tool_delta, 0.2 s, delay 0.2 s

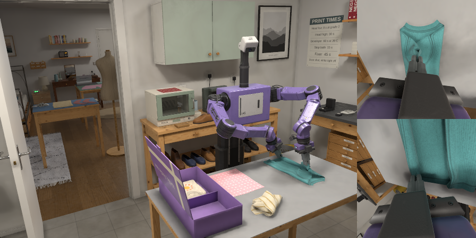R 625 749 1678, 47 86 22, -77 52 -37, 3. L 698 701 1452, 18 98 -5, -97 16 -20, 4. Base. Camera 786, -1 27 96, 100 5 0

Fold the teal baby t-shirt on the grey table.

R500516504512500500502 L504535532503503515496 B500500500
